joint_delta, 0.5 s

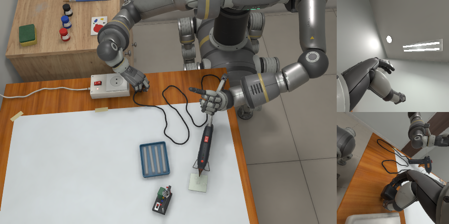R joints 3 49 54 114 99 -95 -65, 451 -448 37, 0 2 -100, 47 88 1, 39, tips 13 13 104, 20 65 106, 5 65 106, -8 34 56, -18 33 50. L joints 123 -5 -110 80 114 79 45, 680 -256 284, 0 -82 57, -82 -33 -47, 62, tips 13 -2 104, 20 -77 105, 6 -77 105, -8 -34 56, -18 -32 50. Torso joints 81. Camera 1249 -363 1116, -53 2 -85, 7 100 -3

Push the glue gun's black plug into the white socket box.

R500500500500500500500477t500504500i500491500m500493500r500500500l500500500 L500500500500500500500499t500500500i500500500m500500500r500500500l500500500
